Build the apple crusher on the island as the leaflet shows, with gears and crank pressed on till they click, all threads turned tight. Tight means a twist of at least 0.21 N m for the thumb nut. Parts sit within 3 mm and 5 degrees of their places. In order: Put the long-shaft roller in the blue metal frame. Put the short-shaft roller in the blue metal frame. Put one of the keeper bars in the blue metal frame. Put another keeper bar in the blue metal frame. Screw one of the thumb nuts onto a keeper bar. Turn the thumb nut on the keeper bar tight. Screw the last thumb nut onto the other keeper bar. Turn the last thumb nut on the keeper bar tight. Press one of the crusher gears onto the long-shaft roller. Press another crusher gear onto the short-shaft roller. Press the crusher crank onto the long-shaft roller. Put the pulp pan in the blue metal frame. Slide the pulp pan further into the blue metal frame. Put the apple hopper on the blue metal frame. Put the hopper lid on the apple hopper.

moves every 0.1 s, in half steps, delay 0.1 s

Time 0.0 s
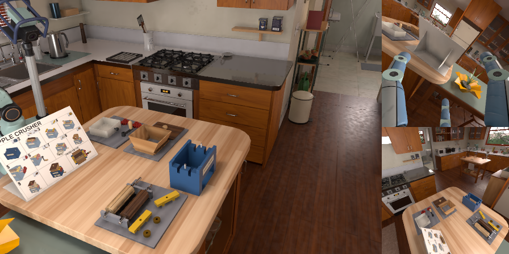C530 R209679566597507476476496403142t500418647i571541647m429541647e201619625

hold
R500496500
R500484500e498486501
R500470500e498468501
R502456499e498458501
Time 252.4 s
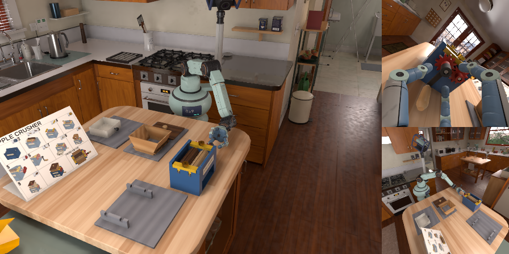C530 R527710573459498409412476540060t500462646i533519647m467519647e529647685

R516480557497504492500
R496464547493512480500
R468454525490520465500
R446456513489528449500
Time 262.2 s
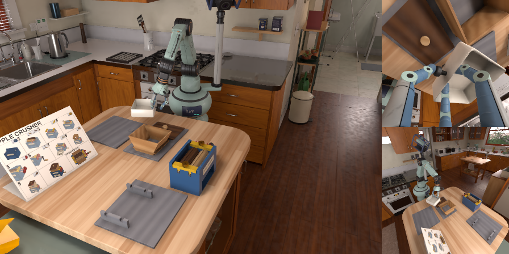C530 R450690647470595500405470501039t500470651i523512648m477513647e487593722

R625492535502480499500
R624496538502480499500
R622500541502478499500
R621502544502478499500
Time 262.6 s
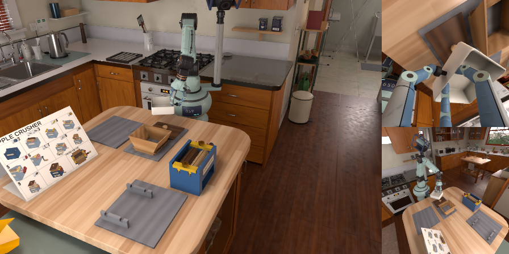C530 R480689656471595495406470484039t500470651i523512648m477513647e498586735

R617506545500478500500
R606510543500480500500
R584516536500484497500
R560520526500488497500
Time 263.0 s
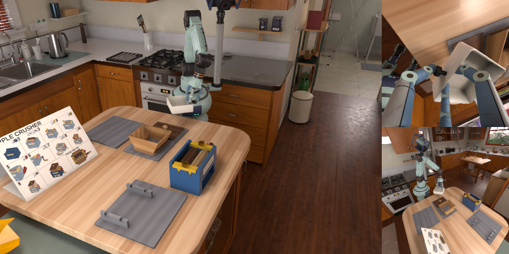C530 R500690664471595491409470471039t500470651i523512648m477513647e501584741

R531514513
hold
R502500499
hold
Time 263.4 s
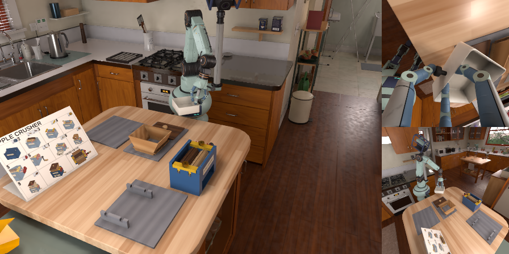C530 R506693666473596490410471468039t500470651i523512648m477513647e503584742

hold
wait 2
B501501502
B503505510
B506511521
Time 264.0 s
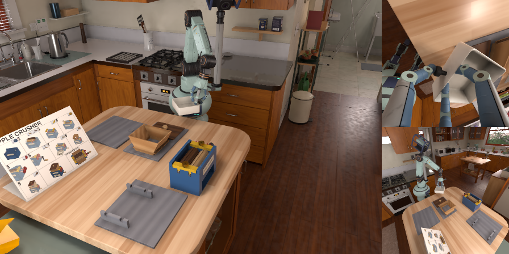C530 R508693666473596490410472467039t500470651i523512648m477513647e504584742

B509517533
B512522543
B515526552
B517530559
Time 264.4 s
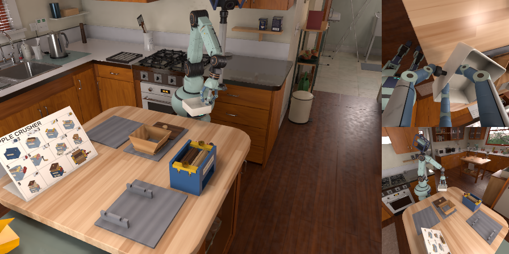C530 R530693664475596487415471456039t500470651i523512648m477513647e516584739

B518533566
B519536571
B519537573
B520538574
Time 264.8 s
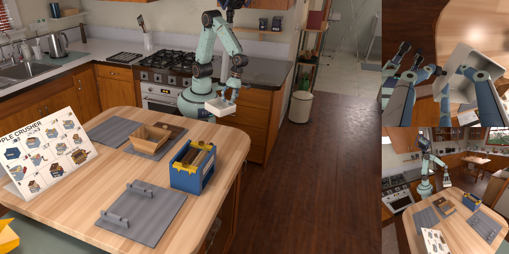C530 R566693667478596482426471439039t500470651i523512648m477513647e537584737

B519537572
B519536570
B518534566
B516531561
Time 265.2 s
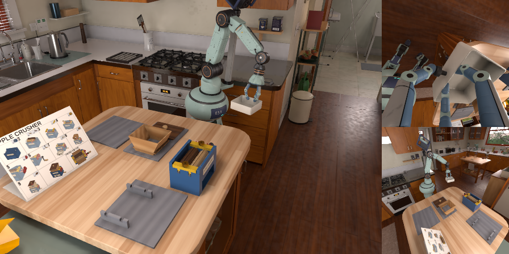C530 R598693677481596478439471427039t500470651i523512648m477513647e554584739

B514526553
B512521543
B510517534
B507511523
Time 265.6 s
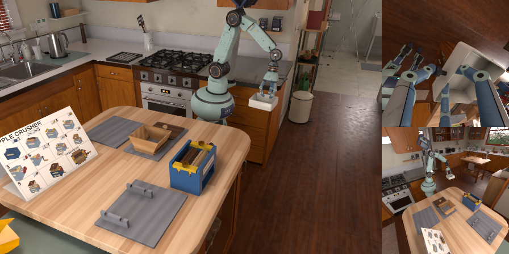C530 R622693688485596475450471418039t500470651i523512648m477513647e570584744

B503506511
B504503503
B512504501
B524509502
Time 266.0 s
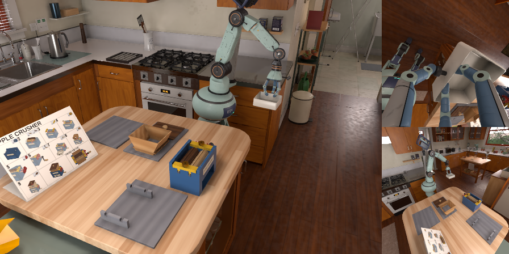C530 R627693691486596475453471417039t500470651i523512648m477513647e575584746

B536514503
B545518504
B552521506
B557523506
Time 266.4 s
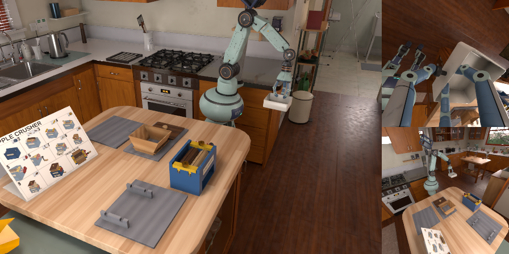C530 R647693684486596475454471416039t500470651i523512648m477513647e594584738

B560524506
B559524506
B556523506
R497498502498500501500 B550520505
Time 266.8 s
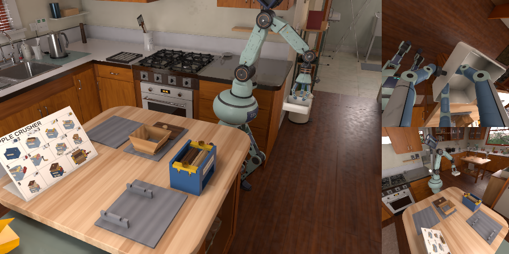C530 R675693675486596475456471415039t500470651i523512648m477513647e620584729

B542517504
B532513504
B521509503
B510504501
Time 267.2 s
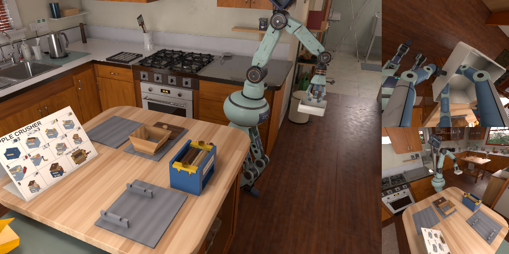C530 R691693671486596474457471415039t500470651i523512648m477513647e636584724

B505501496
B509501490
B518502481
B527504472
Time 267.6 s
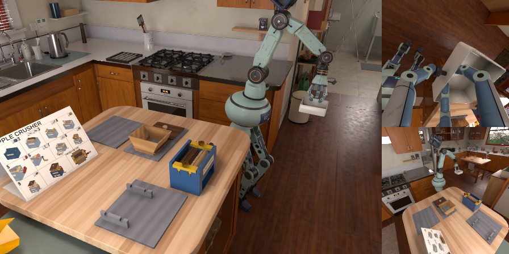C530 R691693667486596474454471416039t500470651i523512648m477513647e639584721

B536505464
B543506457
B549507450
B555507444
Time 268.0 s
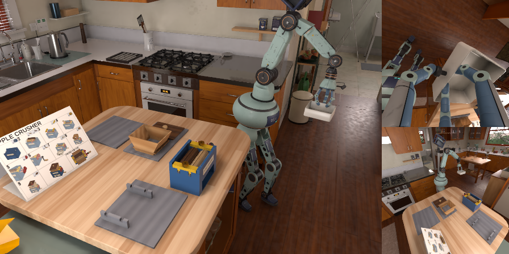C530 R697693648483596477444471422039t500470651i523512648m477513647e651584708

B560507439
B564507435
B566507432
B568507430
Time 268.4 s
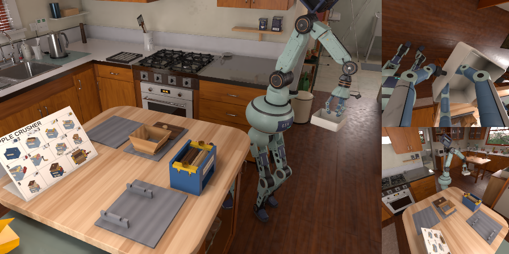C530 R701693617479596480430471435039t500470651i523512648m477513647e667584685

B571507427
B571507427
B569507429
B568507430
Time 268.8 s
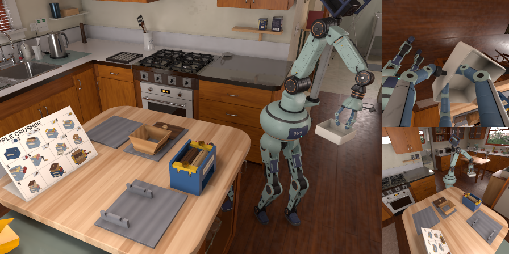C530 R697693583475596486417471451039t500470651i523512648m477513647e679584656

B564507434
B561507437
B555506443
B550506449
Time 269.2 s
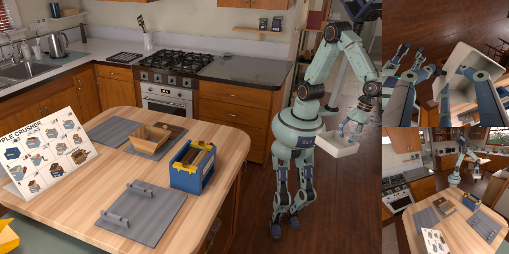C530 R688693554473596491410471468039t500470651i523512648m477513647e684584630

B544506455
B537505462
B530504469
B521503478
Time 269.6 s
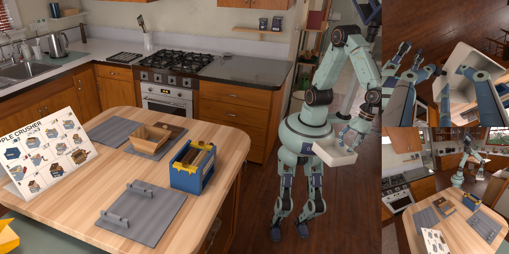C530 R680693538472596494407471478039t500470651i523512648m477513647e684584616

B512502487
B505501494
B507501493
B516501484
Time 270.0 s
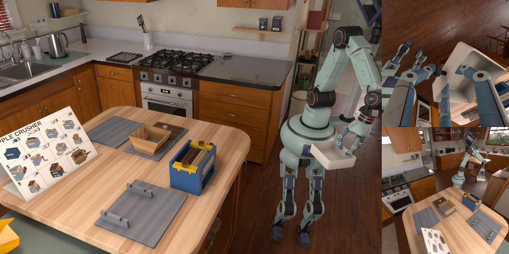C530 R676693534471596495406471482039t500470651i523512648m477513647e684584608

B528500472
B539500461
B548500451
B555500443
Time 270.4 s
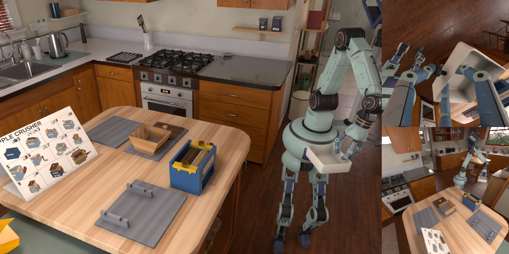C530 R667693522471596497405471490039t500470651i523512648m477513647e682584599

B561500438
B565499433
B567498431
B567498431
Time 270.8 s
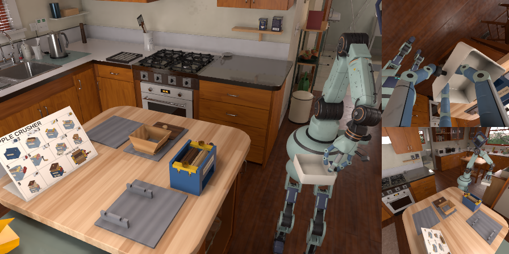C530 R643693500471596503405471509039t500470651i523512648m477513647e673584574

B566499432
B562499435
B556499441
B548500449
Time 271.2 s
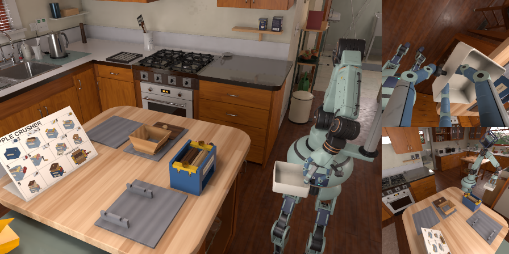C530 R614693482472596509408471527039t500470651i523512648m477513647e658584548

B541500458
B531500468
B520500479
B509501490
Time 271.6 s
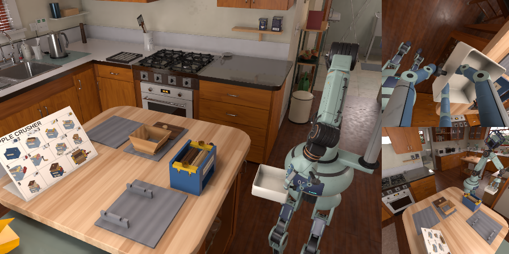C530 R595693475474596512412471538039t500470651i523512648m477513647e644584533

hold
hold
hold
hold
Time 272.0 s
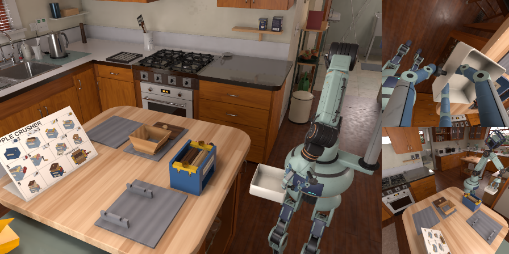C530 R595693475474596512412471539039t500470651i523512648m477513647e644584533

hold
hold
hold
B500499500
B501494499
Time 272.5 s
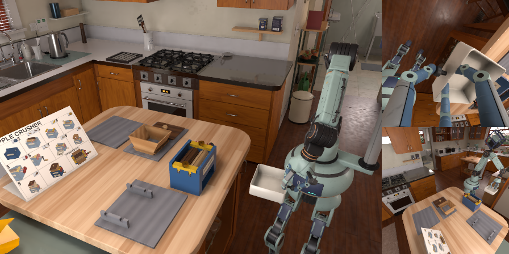C530 R595693475474596512412471539039t500470651i523512648m477513647e644584533

B502487497
B504479496
B505473495
B505469495
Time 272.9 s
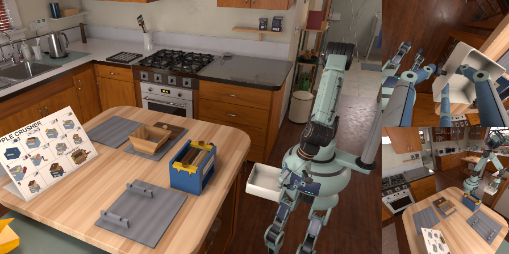C530 R589693479474596512413471539039t500470651i523512648m477513647e637584537

B505468494
B506469494
B505471494
B504476495
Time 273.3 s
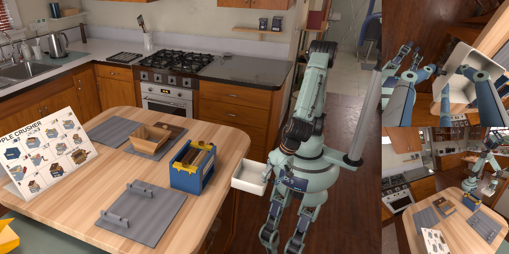C530 R576693486474596513413471541039t500470651i523512648m477513647e627584542

B503481497
B502489498
hold
hold
